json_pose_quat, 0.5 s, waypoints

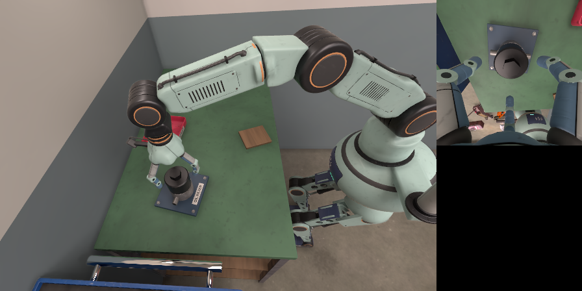R 592 239 157, 1 0 -100, -47 -88 -1, 105, tips 0 -60 147, 53 30 146, -52 31 146. Base. Camera 371 524 671, 17 -60 -78, -98 -19 -6
{"arm": {"position": [0.592, 0.239, 0.157], "rotation": [0.003, -0.970, 0.242, -0.007], "gripper": 0.105, "thumb": [0.000, -0.060, 0.147], "index": [0.053, 0.030, 0.146], "middle": [-0.052, 0.031, 0.146]}, "base": [0.000, 0.000, 0.000]}

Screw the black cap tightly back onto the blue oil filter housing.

{"arm": {"position": [0.556, 0.225, 0.209], "rotation": [0.040, -0.986, 0.120, -0.105], "gripper": 0.104, "index": [0.052, 0.030, 0.146], "middle": [-0.052, 0.030, 0.146]}, "base": [0.000, 0.000, -0.001]}
